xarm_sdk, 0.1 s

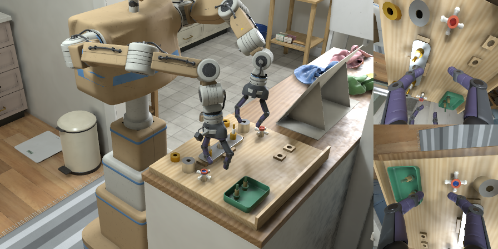R 554 -167 111, 19 -3 -98, -98 7 -19, 50, tips 0 -33 146, 0 33 147. L 507 84 132, -2 -19 -98, 93 36 -9, 50, tips 0 33 146, 0 -33 147. Base. Camera 1218 -1111 960, -55 65 -52, 76 65 0
right.set_servo_cartesian([553.8, -167.4, 110.7, -169.2, -1.0, -94.4])
right.set_gripper_position(335)
right.move_thumb(0.0, -33.2, 145.7)
right.move_index(0.0, 33.1, 146.7)
left.set_servo_cartesian([506.7, 83.5, 132.1, -174.8, 9.8, 112.0])
left.set_gripper_position(336)
left.move_thumb(0.0, 33.5, 145.9)
left.move_index(0.0, -32.9, 146.6)
base.move(0.0, 0.0, 0.0)

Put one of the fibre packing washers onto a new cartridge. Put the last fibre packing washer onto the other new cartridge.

right.set_servo_cartesian([536.4, -172.6, 110.3, -174.2, -2.8, -75.2])
right.set_gripper_position(338)
right.move_thumb(0.0, -33.6, 145.4)
right.move_index(0.0, 33.5, 146.5)
left.set_servo_cartesian([508.0, 122.9, 115.7, -176.3, 5.1, 121.3])
left.set_gripper_position(337)
left.move_thumb(0.0, 33.1, 146.0)
left.move_index(0.0, -33.4, 146.5)
